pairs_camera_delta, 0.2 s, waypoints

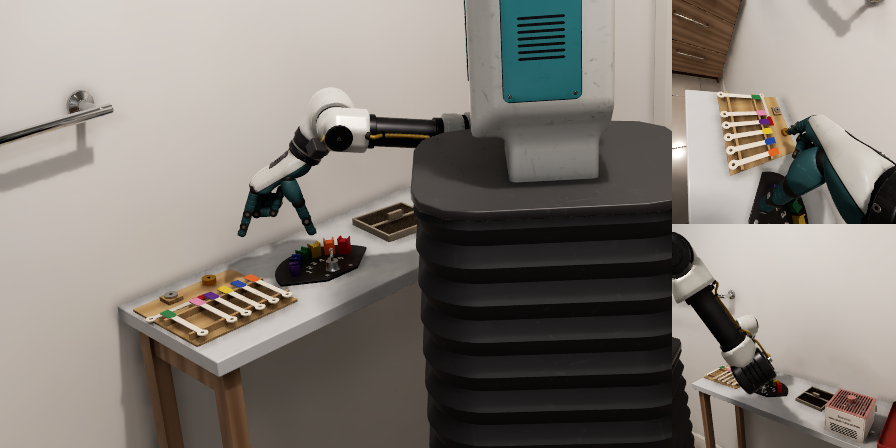R -101 9 1897, 5 93 37, -100 3 8, 72, tips 15 -12 123, 15 106 124, 6 43 74, -10 40 66, -21 39 60. Base. Camera 840, -9 -92 -38

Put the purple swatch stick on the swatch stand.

position x=+9 y=+4 z=+9 rotation rx=+0.4 ry=+1.3 rz=-1.3 grip=-1 thumb thumb_x=+0 thumb_y=+0 thumb_z=+0 index index_x=+0 index_y=+0 index_z=+0 middle middle_x=+0 middle_y=+0 middle_z=+0 ring ring_x=+0 ring_y=+0 ring_z=+0 little little_x=+0 little_y=+0 little_z=+0 | base forward=+0 left=+0 turn_left=+0.0
